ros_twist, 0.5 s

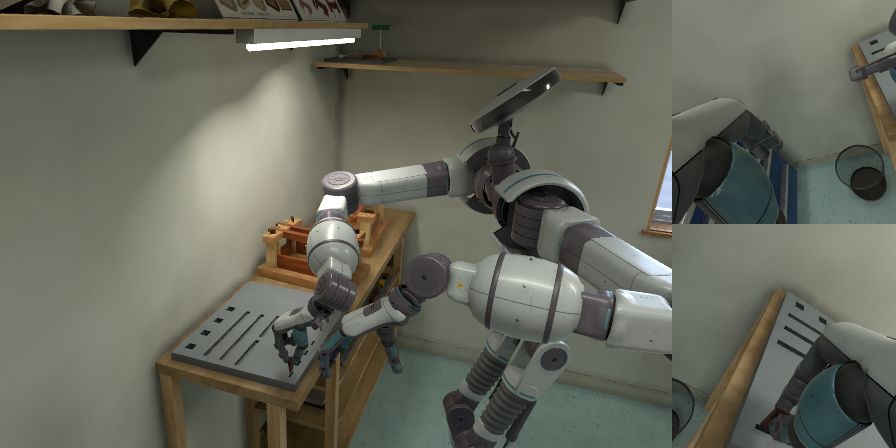R 644 219 80, 0 -1 -100, 90 -44 0, 0, tips 22 47 153, 24 70 155, 9 54 79. L 479 496 266, 0 0 -100, -100 0 0, 119, tips 22 14 152, 30 -130 154, 6 -130 154. Base. Camera 563 1358 920, -2 -93 -37, -100 2 2

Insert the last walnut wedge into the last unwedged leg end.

right_twist: {linear: {x: -0.008, y: -0.058, z: 0.042}, angular: {x: 0.00, y: 0.00, z: 0.13}}
right_gripper: {position: 0.000}
right_thumb: {thumb_x: 0.000, thumb_y: 0.000, thumb_z: 0.000}
right_index: {index_x: 0.000, index_y: 0.000, index_z: 0.000}
right_middle: {middle_x: 0.000, middle_y: 0.004, middle_z: -0.001}
left_twist: {linear: {x: 0.000, y: 0.000, z: 0.000}, angular: {x: 0.00, y: 0.00, z: 0.00}}
left_gripper: {position: 0.119}
left_thumb: {thumb_x: 0.000, thumb_y: 0.000, thumb_z: 0.000}
left_index: {index_x: 0.000, index_y: 0.000, index_z: 0.000}
left_middle: {middle_x: 0.000, middle_y: 0.000, middle_z: 0.000}
cmd_vel: {linear: {x: 0.000, y: 0.000}, angular: {z: 0.000}}
